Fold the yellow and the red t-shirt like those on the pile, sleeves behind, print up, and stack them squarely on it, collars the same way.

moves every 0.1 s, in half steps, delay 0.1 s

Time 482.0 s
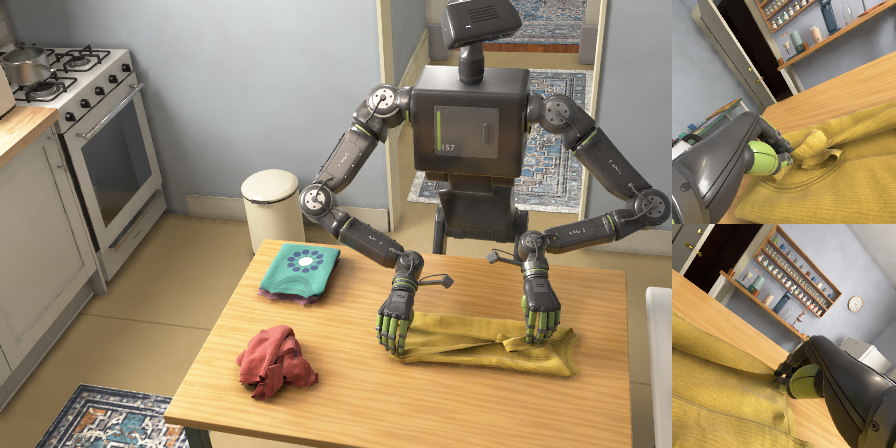C534 R510831598482579441477438425000t516541625i522553627m503548626r487547621l472549609e465782688 L587828596487590458492541591000t514459625i522449626m504449626r487453621l472451609e667782652

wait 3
L501500502
hold
L500500500
hold
hold
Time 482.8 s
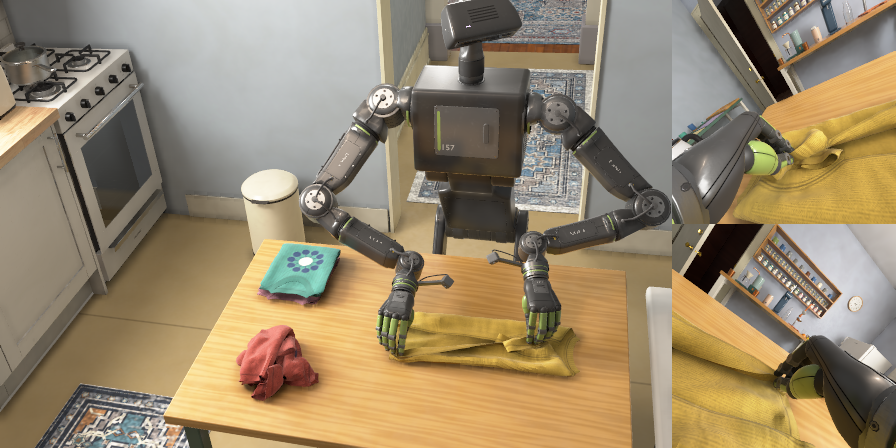C534 R510831598482579441477438425000t516541625i522553627m503548626r487547621l472549609e466782688 L587828596487590458492541591000t514459625i522449626m504449626r487453621l472451609e667782652

hold
hold
hold
L499498503
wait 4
R499496503504500499500 L499496503502500499500
R499492503508500497500t502523489i498488494m502497497r500505501l499505501 L499494503503500498500t503477490i498512495m500503497r500495501l499495501
R501492504508500497500t500501497i499504499m500512500r499513501l498514501 L499492503503500498500t501499497i499495500m500490500r499486502l498485501
R502492506508500497500t499483500i499516499m501518500r500522501l500521501 L499492506504500499500t501516500i499482500m500482500r500478501l500481501
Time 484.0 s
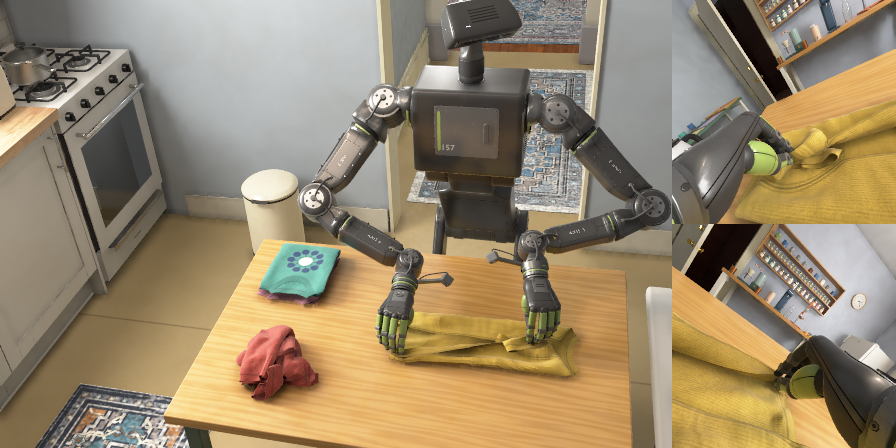C534 R510830598483581444476441422000t516541625i522554626m504549626r487549622l471551610e465781688 L587828596488591460492540591000t514459625i521448626m504447626r487451622l472448610e667782652

R500492507508500497500t499479500i499516500m500520500r500516500l501521499 L500492507504500499500t501521500i500482500m500485500r500484500l501484500
R500494507508500497500t499480500i500516499m501515499r501508499l502513499 L500492507503500498500t501521500i500484499m500487499r501492499
R503494508509500496500t500492500i500507500m500508500r501507499 L498494508503500498500t500509500i500493499m500494500r501494499l501493499
R501494509511500498500i500502500m500503500 L497496507506500498500t500502500m500497500
R501496509512500497500i500499500 L497498507508502497500
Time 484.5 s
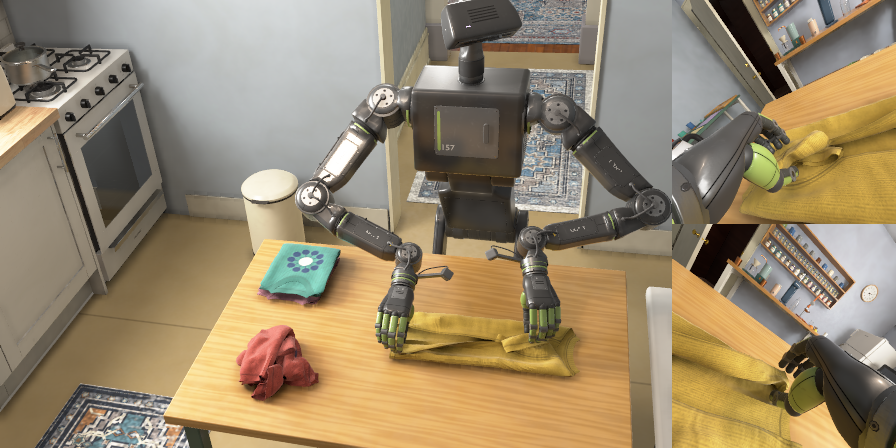C534 R511829600485586451475449418037t515521624i521573625m504572625r488570622l472574609e464780688 L587827598489592463493536593036t515479624i521428625m504428625r488430622l472428610e667781651

R501498509515500494500t500501500r500501500 L498496508509504496500
R502496511518500495500 L499496513511504495500
R503496512518500495500 L497498514512504497500e499488488
R505496514518500495500 L496498512512504497500
R504498517518500495500e494482492 L497498514513504494500
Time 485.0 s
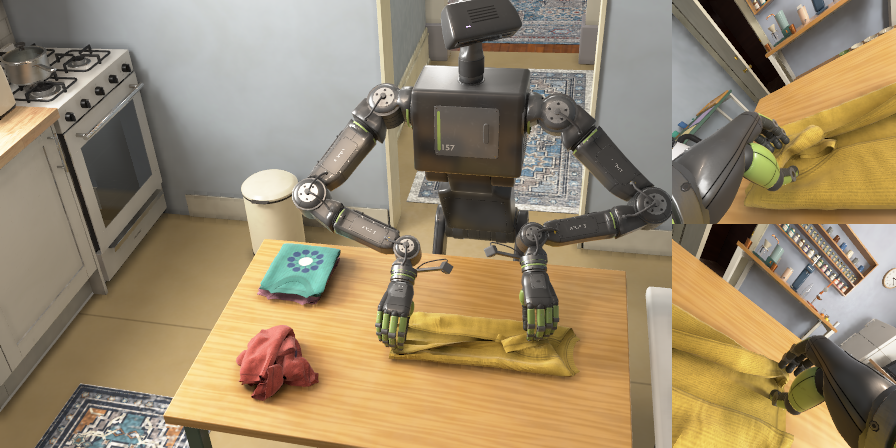C534 R512829603489593465473464411036t515522624i521572625m504572625r488572622l472574609e462777687 L587827600491596473497526596036t515479625i521428625m504428625r488428622l473426609e667779649

R504498519518500495500 L496498515511504495500
R504498519518500495500 L497498517512504497500
R505498521517500493500 L498498518512504497500
R505496521518500495500 L496498519511504495500
R506498523518500495500 L495498521511504495500
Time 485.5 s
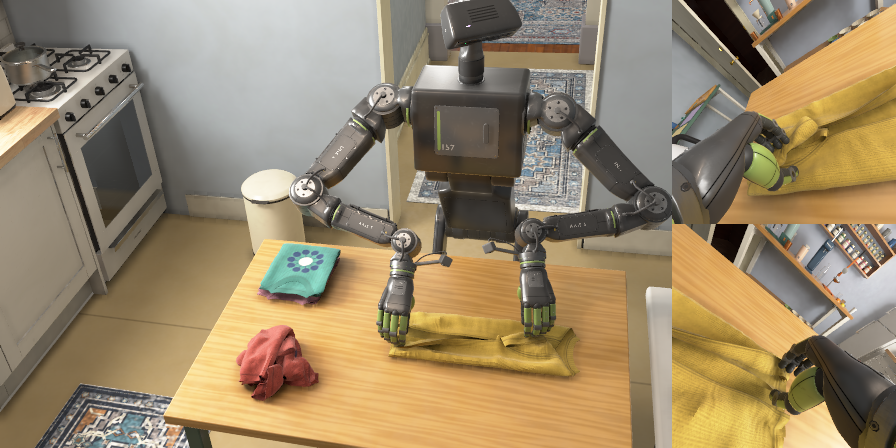C534 R513830609495598482471481406035t515522624i521572625m504572625r488572622l472574609e461773685 L586827605495599485501515599036t515479625i521428625m504428625r488428622l473426609e666778648

R507498522515500494500 L495500518511502495500
R505498514511500498500 L498500511508502497500
hold
hold
hold
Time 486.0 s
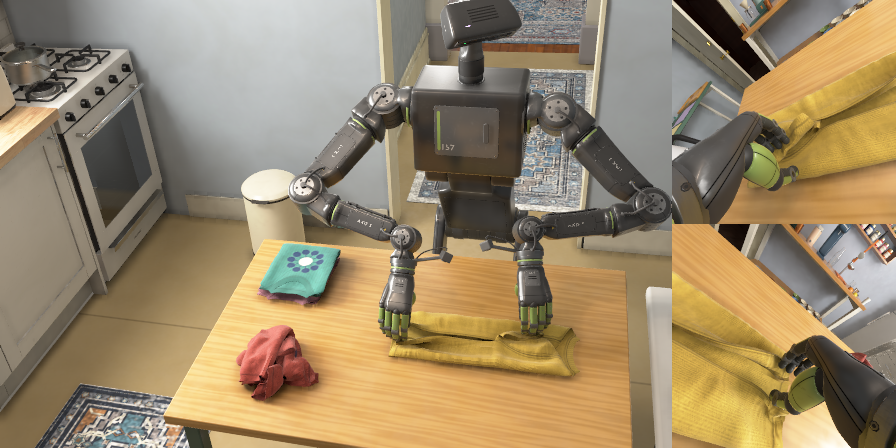C534 R515830612497600492471491405035t515522624i521572625m504572625r488572622l472574609e460772685 L586827608497600492504508600036t515479625i521428625m504428625r488428622l473426609e665778646

hold
L499498503
R498500501508500497500 L499498506506500498500
R498500501515500494500 L498498511513500498500
R500498500517500493500 L497496509513500498500
R501498502518500495500 L495496511513500498500
R501498504518500495500 L496496512513500498500
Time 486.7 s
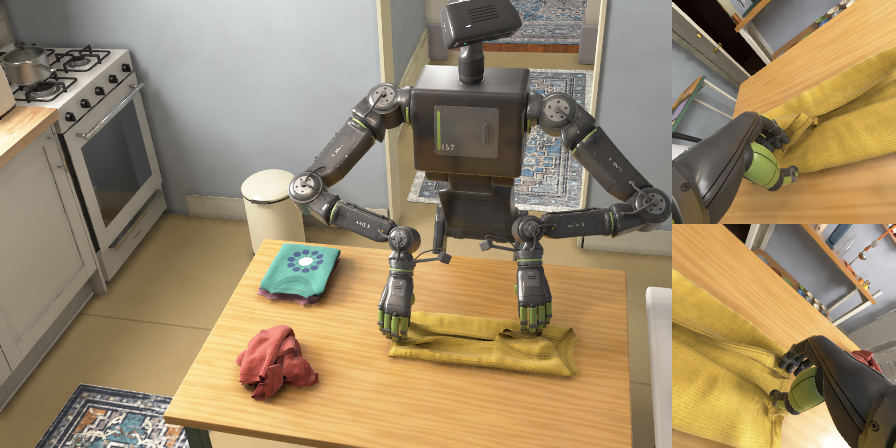C534 R515830612500600501471501404035t515522624i521572625m504572625r488572622l472574609e461770683 L585827609499600499504501600036t515479625i521428625m504428625r488428622l473426609e664777645

R499498506518500495500e503486486 L497496514513500498500
R501498504518500495500 L497498514516500499500
R502498506517500493500 L496498512515500497500
R502498506509500496500 L498496511509502499500
R500498507504500499500 L499498516504502499500
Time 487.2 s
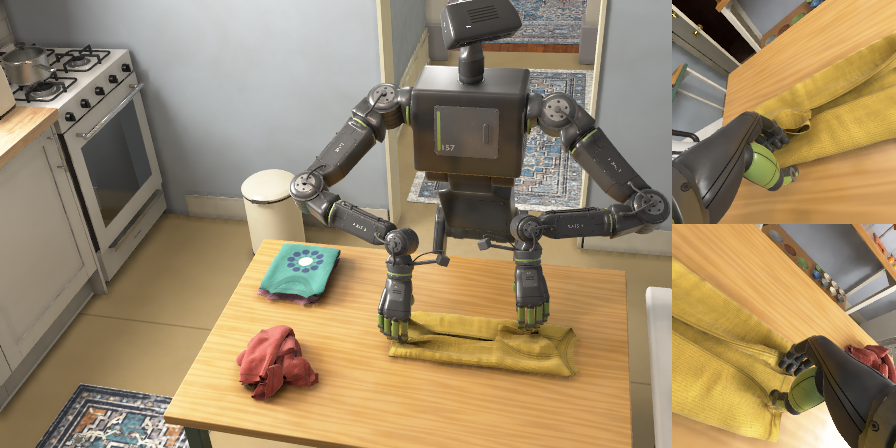C534 R515830614506598519472520406035t515522624i521572625m504572625r488572622l472574609e462768680 L585827613501599513503487599036t515479625i521428625m504428625r488428622l473426609e662777644

R502498511 L500498517503502501500
R503498512 L497498517503502501500
R503500515 L497498517503502501500
R503500515502500499500 L497500517503502501500
R503498515 L499500516503502498500
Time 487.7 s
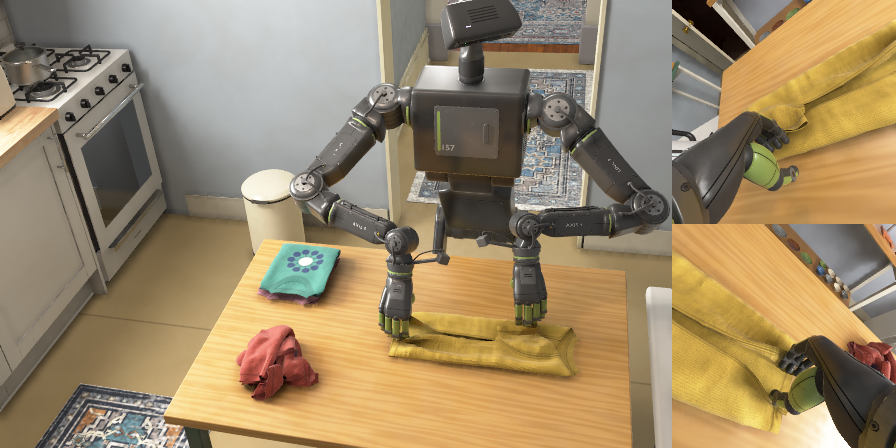C534 R516830616506598521472522406035t515522624i521572625m504572625r488572622l472574609e461768680 L584827617501599517505483598036t515479625i521428625m504428625r488428622l473426609e662778644

R503496515502502499500 L499500516503502498500
R504498517 L497500517503502501500
R505498518502500499500 L498500518503502501500
R505498518 L498498518503502501500
R504498517 L497500517503502501500
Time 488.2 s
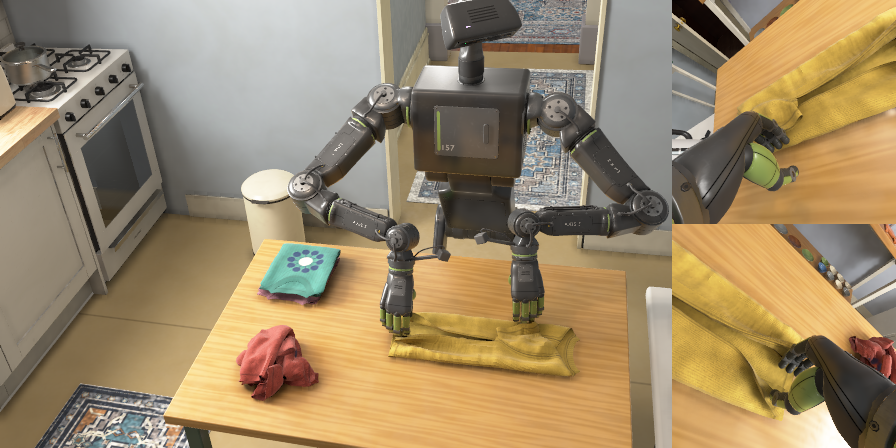C534 R517830621507597522472523407035t515522624i521572625m504572625r488572622l472574609e460768682 L584828621501598520507480598036t515479625i521428625m504428625r488428622l473426609e662778644

R502498511501500502500 L498500511502502499500
hold
hold
hold
hold
hold
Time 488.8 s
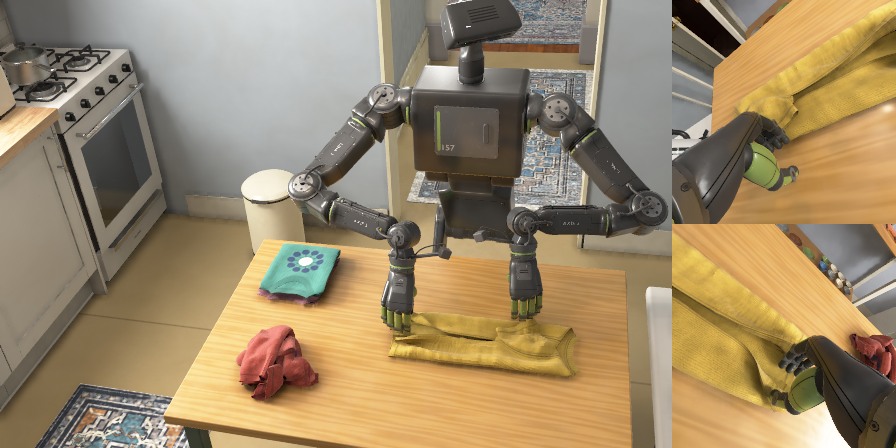C534 R518830623507597523471524407035t515522624i521572625m504572625r488572622l472574609e460769682 L583828623502598521508479597036t515479625i521428625m504428625r488428622l473426609e662779644

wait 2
R501496502489500502500 L501494502498502501500
R500496500481500504500 L501490502498506501500
R499494498477500506500 L501488502496506501500
R498494497477500509500e496502508 L501488502496506501500
R497494495477500509500 L504488502497506499500
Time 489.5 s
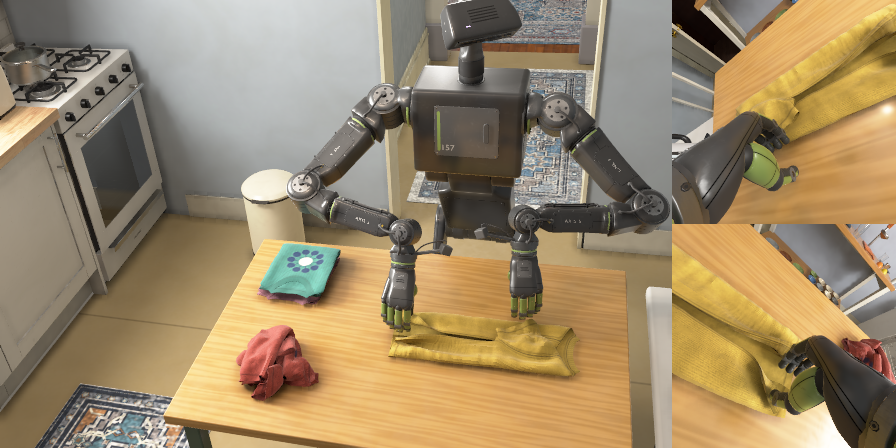C534 R517829621503600509471510405035t515522624i521572625m504572625r488572622l472574609e459770684 L583826623502598519512481597036t515479625i521428625m504428625r488428622l473426609e663778645

R497494492477500506500 L506486501497506499500
R495496489482500505500 L506484498496508501500
R494494485486500505500 L507480495497512502500
R495492482488500503500 L509480492498512501500
R495492482488500503500 L510480490497512499500
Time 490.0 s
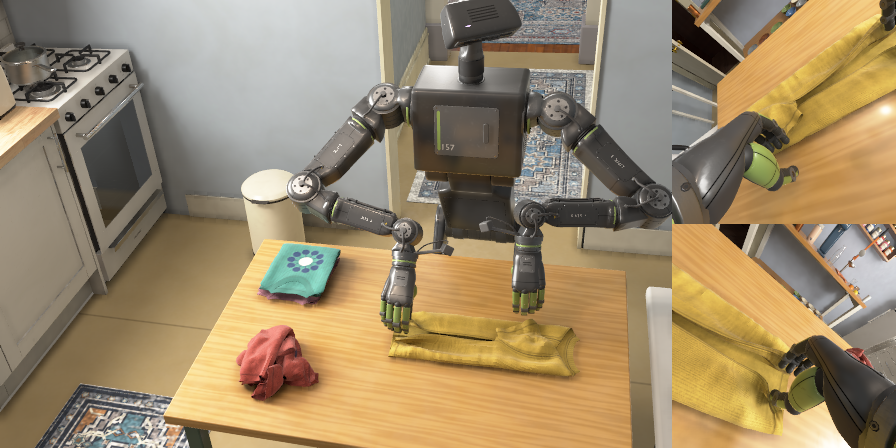C534 R516828617497600492471492405035t515522624i521572625m504572625r488572622l472574609e459771686 L585822622503599516520484597036t515479625i521428625m504428625r488428622l473426609e666775645

R494492485488500503500 L513478487496512501500e521472498
R495492489489498502500 L514478485497514502500
R495488493497492502500 L516478484497516502500
R496484498503486501500 L518478483497520502500
R493478500504484499500 L520476476495522503500
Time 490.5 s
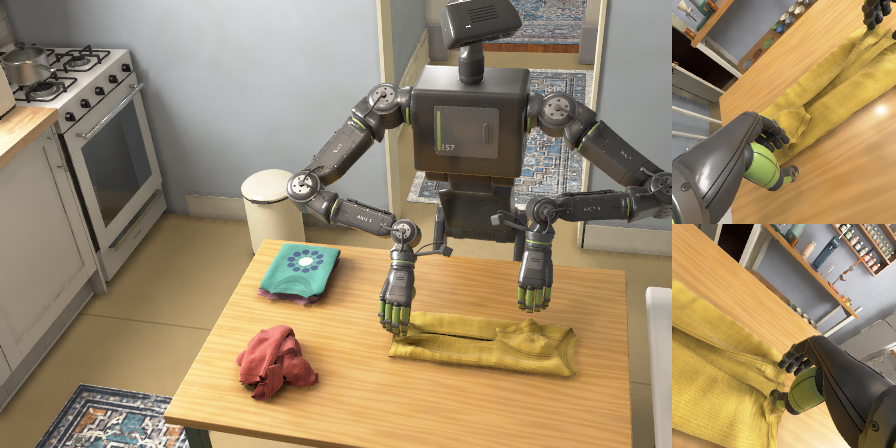C534 R515826613496599485475484404035t515522624i521572625m504572625r488572622l472574609e459771686 L589817617504599512534487593036t515479625i521428625m504428625r488428622l473426609e672768646

R491474501504484499500e479468505 L524478474495522503500
R489468502504482499500 L525480473497522502500
R488464503506482498500 L527478469497522502500
R486462505506484498500 L530478465495522503500
R488464503506486498500 L528480466495520503500
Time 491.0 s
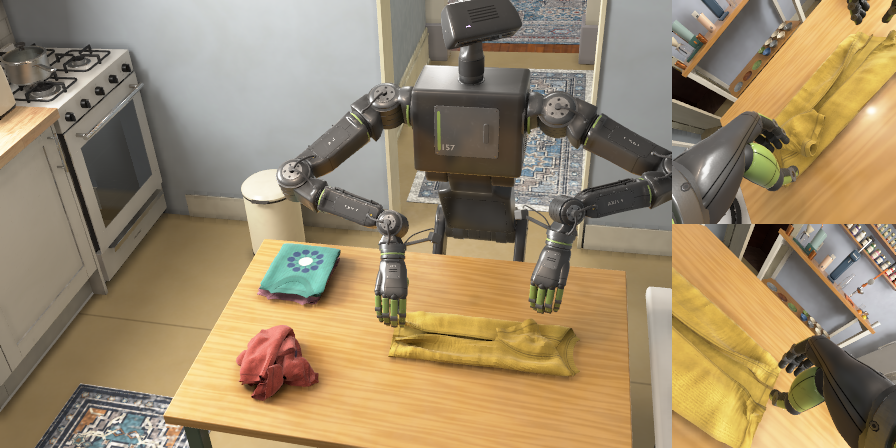C534 R512818613498599489491489401035t515522624i521572625m504572625r488572622l472574609e453763688 L597811608504600508553491584036t515479625i521428625m504428625r488428622l473426609e680758650

R492476503502490499500 L515486480496512501500
R497490502 L505492494
L499498503500502500500
L499498503
hold
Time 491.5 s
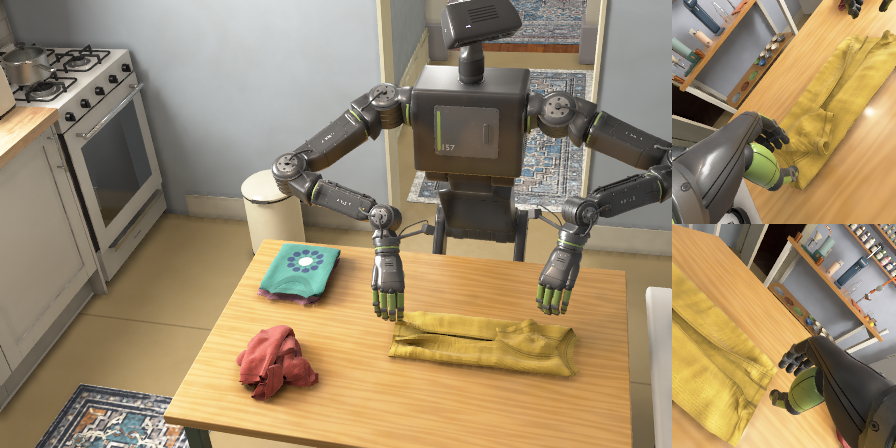C534 R511814613500600491497491400035t515522624i521572625m504572625r488572622l472574609e450759690 L600809605504600505560493579036t515479625i521428625m504428625r488428622l473426609e683755652

R499498503t500495500i500506500m500505500r500506500l500506500 L497498502t500505500i500495500m500495500r500494500l500494500
R498498511502494499500 L478496503500504500500
R495498521503486501500t500495500 L455494502500512500500
R491498530503478501500i500501500 L431492501498520501500
R492500537503472501500 L413490504497526502500
R491500540503470501500 L406490504498530504500
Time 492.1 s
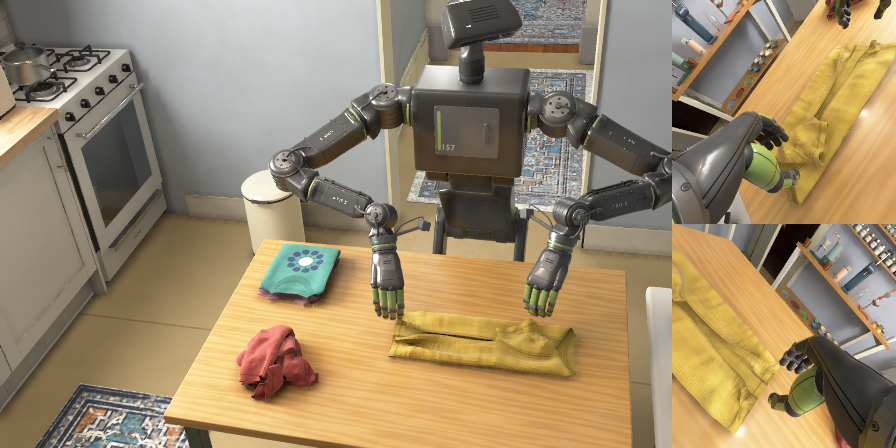C534 R510814617500600492507492401046t515517624i521577625m504577625r488578622l472580609e448757693 L591809604504600505567494574045t515483625i521423625m504423625r488422622l473420609e678759647

R492500537503470501500 L406492504499530503500e432522450
R492498534503470501500 L409494504499528503500e431516452
R494498533503470501500e486472522 L413494504498528504500
R494500533504468502500 L413496504498528504500
R495500528504468502500 L416496504498528504500
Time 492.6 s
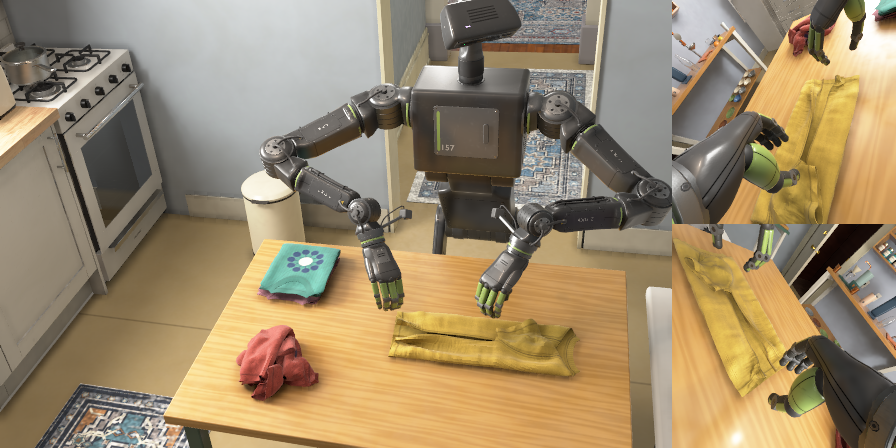C534 R508815627501600495535495406046t515516624i521577625m504577625r488578622l472580609e442751702 L565807605503600503585496553045t515483625i521423625m504423625r488422622l473420609e659765634

R495502525504470499500 L417496506498528504500
R496500522503470501500 L417496506498528504500
R497500521504470502500 L420498506498528504500
R498500518504470502500 L422498507498528504500
R499502516503468501500 L424500509498528504500
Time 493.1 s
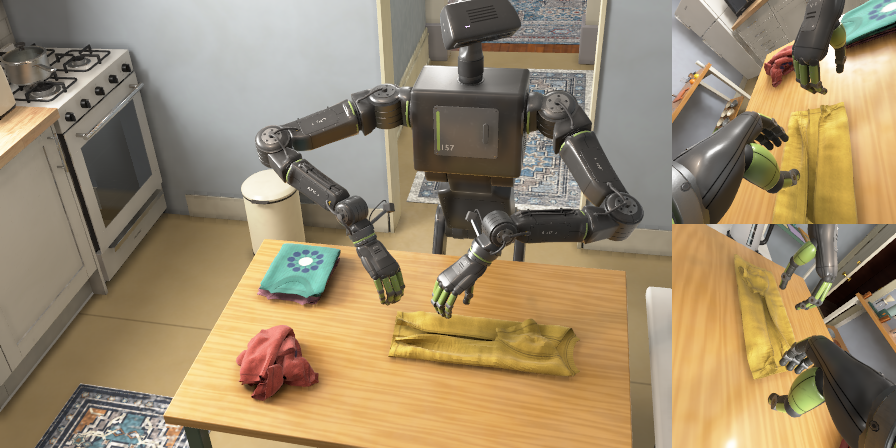C534 R506815633500600499561499421046t515516624i521577625m504577625r488578622l472580609e440746706 L541807606501600501596499528045t515483625i521423625m504423625r488422622l473420609e639768626

R497504514500468500500 L424504509499528503500
R499504513500470500500 L428510508498528501500
R501506512500468500500 L428518508498530501500
R502506511500468500500 L431526509499528503500
R500508510500468500500 L431530509499528503500
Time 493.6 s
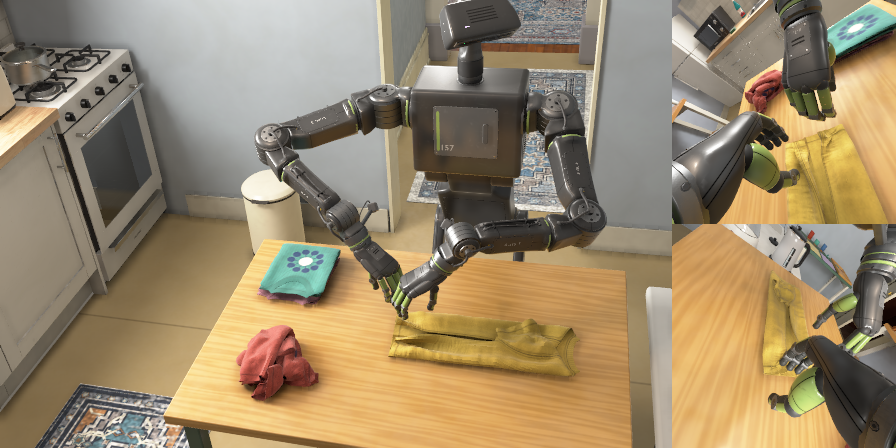C534 R506817637500600500582500442046t515516624i521577625m504577625r488578622l472580609e440745705 L520810608501600500600499500045t515483625i521423625m504423625r488422622l473420609e617768625

R501510509500468500500 L432534510498528501500
R503512508498470501500 L436534510498528501500
R502510506498476501500e506504484 L451528509498524501500e426492519
R502506503500482500500 L466520506499516503500e447486514
R503500501 L485508503
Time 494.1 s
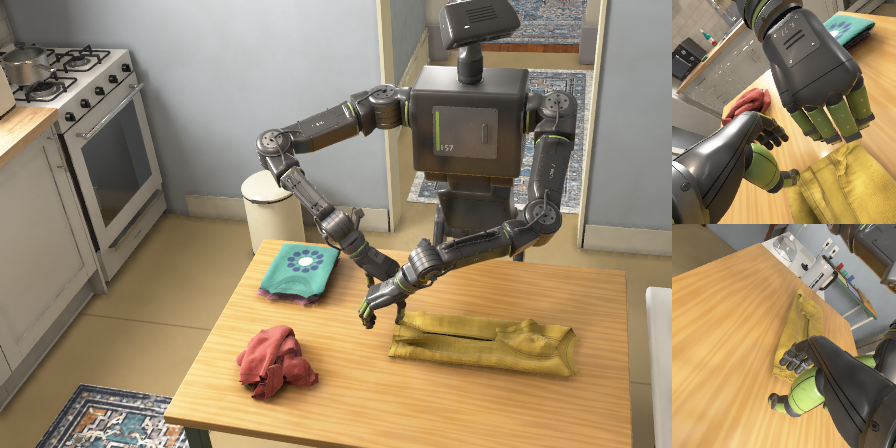C534 R505820639501600500594499467046t515516624i521577625m504577625r488578622l472580609e441747703 L502819611501600500597499474045t515483625i521423625m504423625r488422622l473420609e594768629

hold
hold
hold
hold
L501498502
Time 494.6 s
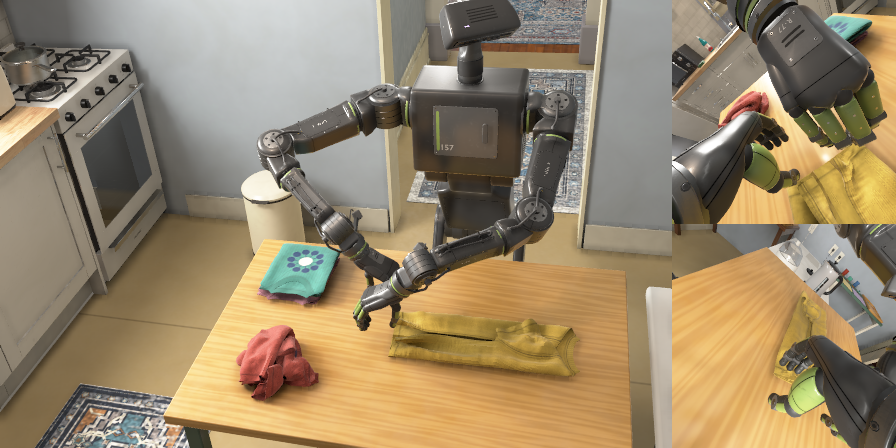C534 R505821639501600500596499471046t515516624i521577625m504577625r488578622l472580609e442747702 L499821611500600500596500471045t515483625i521423625m504423625r488422622l473420609e591768630

hold
R504498502
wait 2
R503498501
hold
B502504500
B506516500
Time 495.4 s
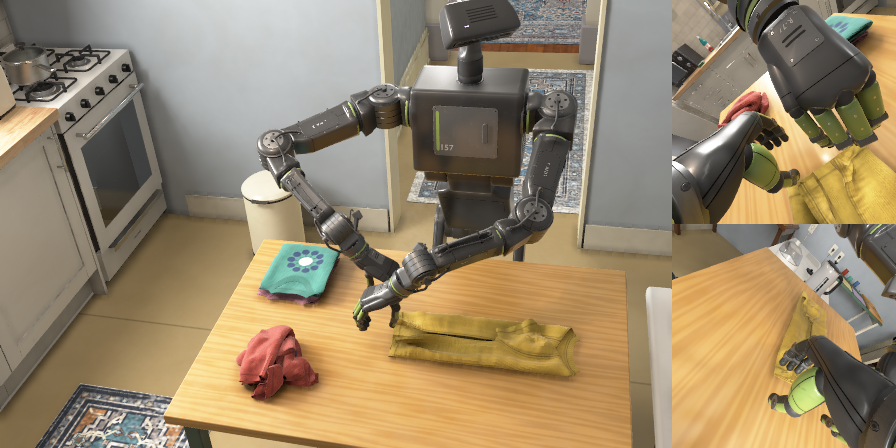C534 R505821639501600500596499471046t515516624i521577625m504577625r488578622l472580609e442747702 L499821611500600500596500471045t515483625i521423625m504423625r488422622l473420609e591768630

L506498498500502500500 B511530499
B514539499
B514537499
B510528500
R491498508500500500500 L491496511
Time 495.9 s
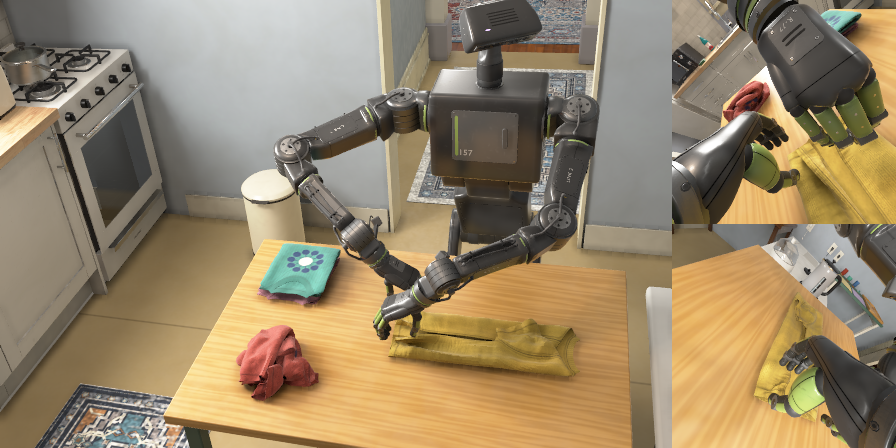C534 R519821628500600500596500470046t515516624i521577625m504577625r488578622l472580609e455747691 L513821600499600501596501470045t515483625i521423625m504423625r488422622l473420609e604768620

hold
hold
hold
hold
hold
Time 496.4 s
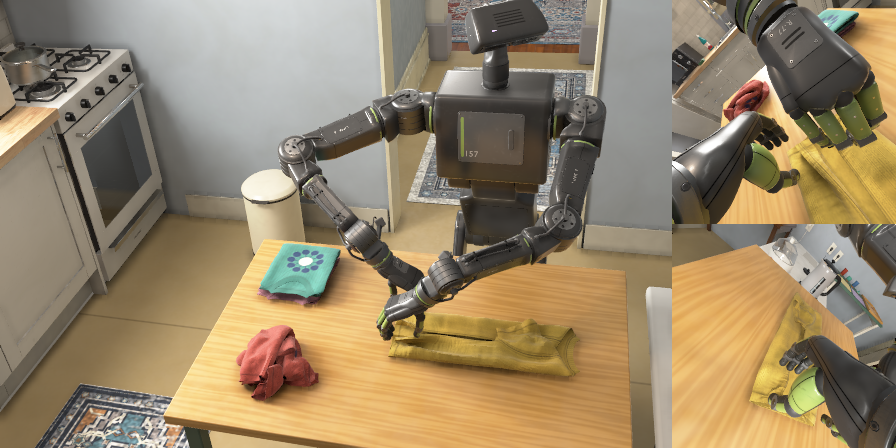C534 R519821628501600500595499470046t515516624i521577625m504577625r488578622l472580609e457747691 L513820601500600500595500470045t515483625i521423625m504423625r488422622l473420609e606767619

hold
hold
hold
hold
R503514505 L505514507e498502501
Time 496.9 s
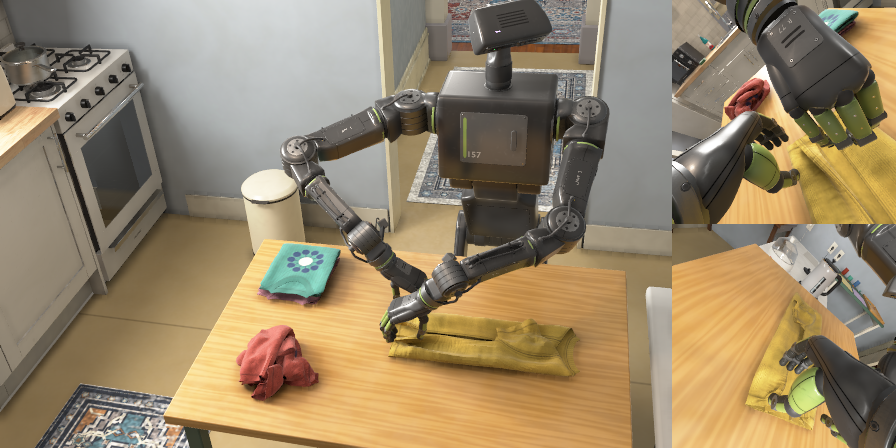C534 R521821627500600500596500470046t515516624i521577625m504577625r488578622l472580609e457747690 L514821599500600500595500470045t515483625i521423625m504423625r488422622l473420609e606767619

R505530507 L507530510e501502502
R503534505 L507534507500498500500e500500500
R502528503 L503528505e496498501
R503524505 L503522505e494500502
R502518503 L501518504e493500505
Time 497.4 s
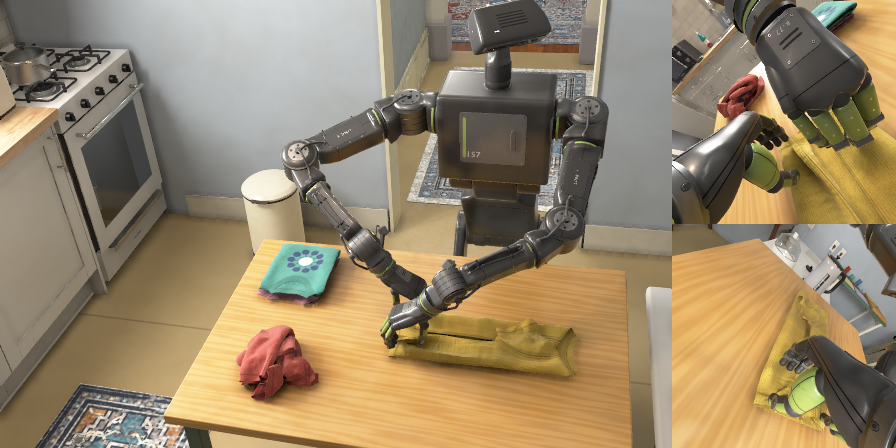C534 R521828628500600500596500470046t515516624i521577625m504577625r488578622l472580609e458750690 L515828601500600500596500471045t515483625i521423625m504423625r488422622l473420609e606767619

R501516502 L502516503e491500504
R501514502 L504514502e493500505
R503510501 L503510501
R504508502 L503508501
hold
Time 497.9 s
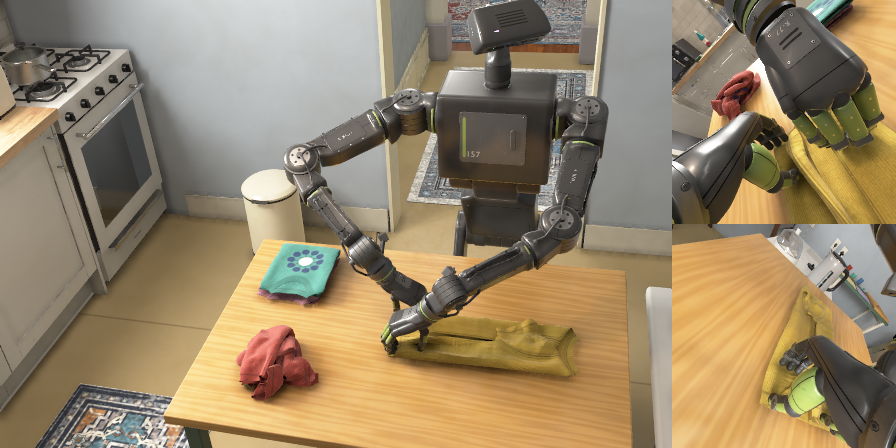C534 R521833628500600500596500470046t515516624i521577625m504577625r488578622l472580609e459752689 L515832601500600500596500471046t515483625i521423625m504423625r488422622l473420609e605768619

L504502502
hold
Rt500501500
Rm500501501
Rt500506500i500495500m500496501r500495500l500496500 Lt500493500i500504501m500505500r500505500l500504500
R506500501 L507502500i500504500
R509502499i500495500m500495500r500495500l500496500 L512502499i500505500m500505500r500505500l500504500
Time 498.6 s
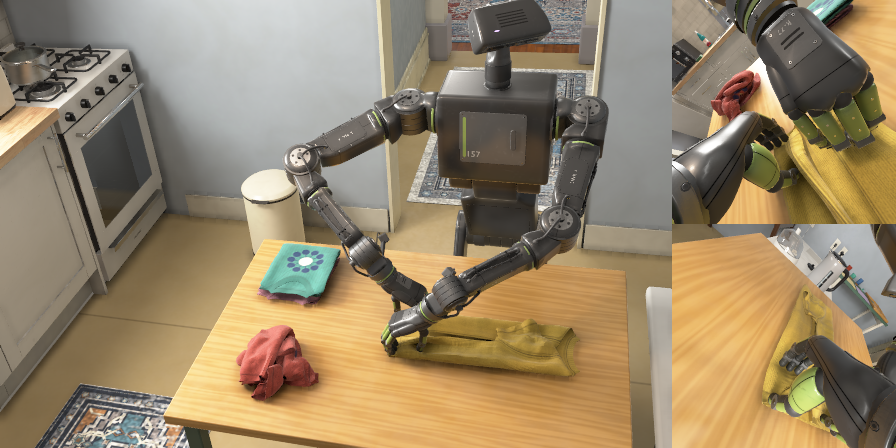C534 R521833628501600500595499470042t515518625i521575625m504575626r488576622l472578609e459753689 L515833601500600500596501471041t515481625i521424626m504425625r488424622l473422609e605768619

R509502499t500505500i500495500m500494500r500495500l500496500 L514504500t500495500i500506500m500505500r500505500l500504500
R509502499i500495500m500495500r500495500l500496500 L513504498t500496500m500505500r500505500l500504500
R510502500t500505500i500495500m500495500r500495500l500496500 L513502498t500496500i500505500m500505500r500505500l500504500
R510502500t500505500i500495500m500495500r500495500l500495500 L516504499t500495500i500507500m500505500r500505500l500505500
R512502499t500506500i500495500m500495500r500495500l500495500 L515504497t500495500m500505500r500505500l500505500
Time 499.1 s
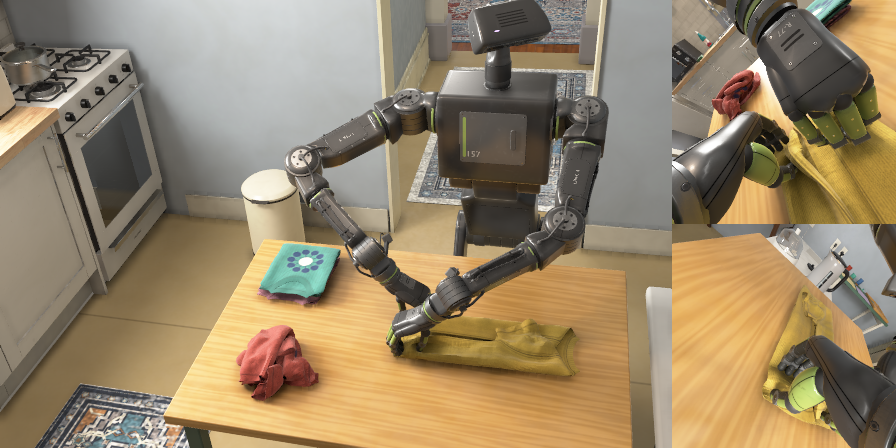C534 R523833628500600500595500470028t515524625i521567625m504567625r488568622l472572609e459753688 L517833600499600500596501471028t515474625i521428626m504433625r488432622l472428609e607768619

R512502499t500506499i500495500m500496500r500495500l500495500 L513504498t500495500i500507500m500505500r500505500l500505500
R512502499t500506499i500495500m500496500r500495500l500494500 L516504499t500496500i500508500m500505500r500505500l500505500
R512502499t500506499i500496500m500496500r500495500l500494500 L516504499t500495500i500508500m500505500r500505500l500505500
R512502499t500504500i500496500m500497501r500495500l500494500 L515506497t500495500i500508499m500506500r500505500l500506500
R511502498t500504500i500496500m500497501r500495500l501494500 L515506497t500495500i500509499m500506500r500505500l500506500
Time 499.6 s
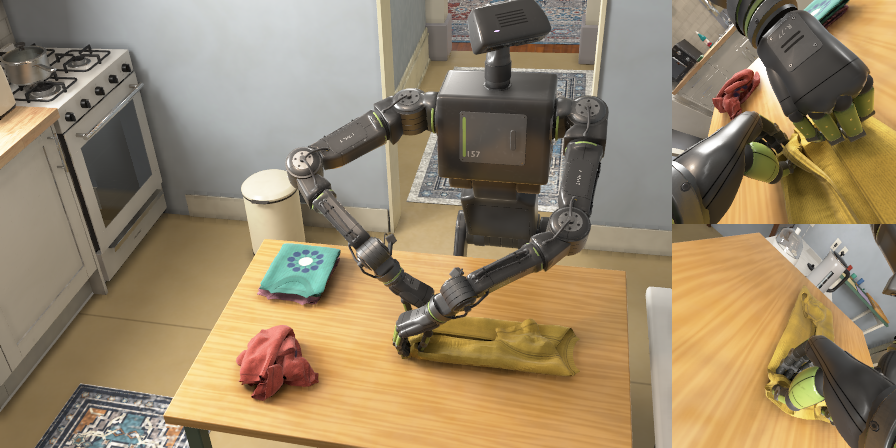C534 R525833627500600500595500470013t515530624i521558625m504559624r488560622l472563609e460753686 L519832600499600500596501471013t515467625i521437627m504440626r488440622l472436609e610768618

Rt500504500i500496500m500497501r500495500l501494500 Lt500494500i500505499m500506500r500505500l500506500
Rt500505500i500496500m500497501r500495500l500494500 Lt500494499i500503499m500506499r500505500l500506500
Rt501506500i500496501m500496501r500495500l500494500 Lt500493499m500506499r500505500l500506500
Rt501507499i500495500m500496500r500495500l500494500 Lt500491499m500507499r500506500l501506500
Rt501508499i500494499m500495500r500495500l500494500 Lt500496499m500507499r500506500l501506500
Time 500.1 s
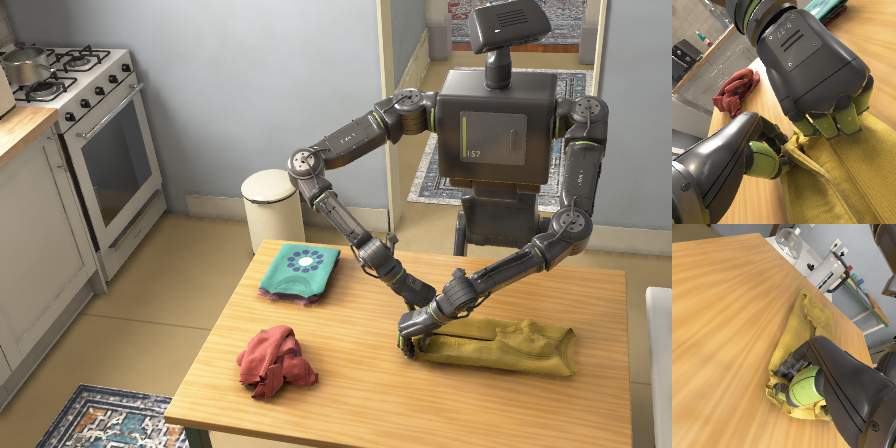C534 R526833626500600500596500470006t514533625i521553626m504554626r488553622l472554610e461753685 L520833599499600500596501471005t515464625i521440626m504446626r488447622l472446610e611769617

Rt500503499i500494498m500494500r500495500 Lt500491497i500505499m500504498r500503499l500503500
Rt501505499i500497499m500499500 Lt501482494i499509498m501506497r500502499
Rt501514496i499492497m500498498 Lt502474490i499513496m501507496
R499504503t502522493i499489496m500496497 Lt503473489i499513495m501509495
Rt503528490i498485494m501494497 Lm501509495
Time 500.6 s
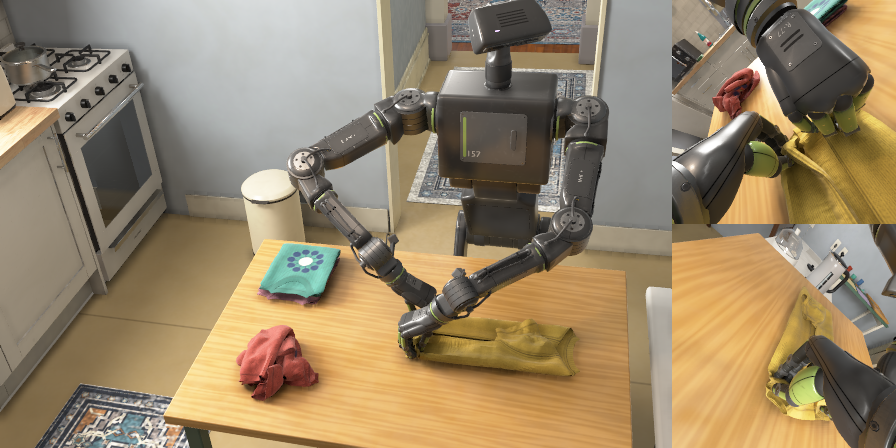C534 R527833626500600500596500471004t514533625i521551626m504552625r488548622l472549610e461753685 L520832599499600500596501471002t515462625i521442626m504447627r488452621l472450610e611768617

Rm501494497
hold
hold
R504486502 L510488500
R508468502 L514468500
